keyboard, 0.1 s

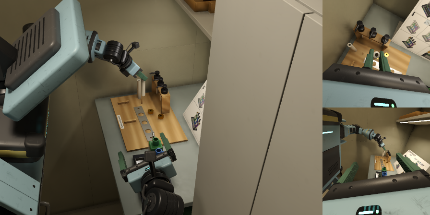R -36 671 709, -26 7 96, 90 -34 26, 110. L -63 875 1377, 55 76 33, 52 0 -86, 16. Base. Camera 1081, 1 60 80, 100 -2 0

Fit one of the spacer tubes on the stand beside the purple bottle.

L> d4 r11 s23 e1 x16
